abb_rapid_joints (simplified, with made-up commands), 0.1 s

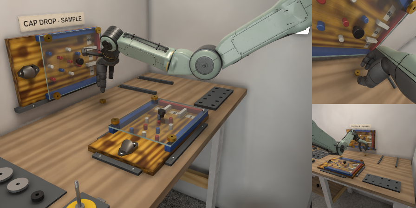R joints -52 47 59 -31 -78 57, 630 555 92, 7 10 -99, 100 -7 7, 37, tips 20 28 149, 31 84 150, 8 84 150, -13 48 79. Torso joints 644. Base. Camera -454 685 455, 87 -30 -39, -33 -95 0
MoveAbsJ [-51.9,47.4,58.6,-30.5,-77.9,56.7], v10, fine, tool0;
g_MoveTo 37.2;
Set_thumb [19.6,28.0,149.0];
Set_index [30.5,84.5,149.8];
Set_middle [8.0,84.1,150.0];
Set_ring [-13.5,48.4,79.5];
Set_torso [643.8];
Set_base [0.0,0.0,0.0];

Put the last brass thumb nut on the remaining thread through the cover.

MoveAbsJ [-49.9,48.9,52.2,-29.9,-71.0,56.7], v300, fine, tool0;
g_MoveTo 36.8;
Set_thumb [19.7,28.0,149.0];
Set_index [30.5,84.1,150.5];
Set_ring [-13.5,48.6,79.1];
Set_base [0.1,0.0,0.0];
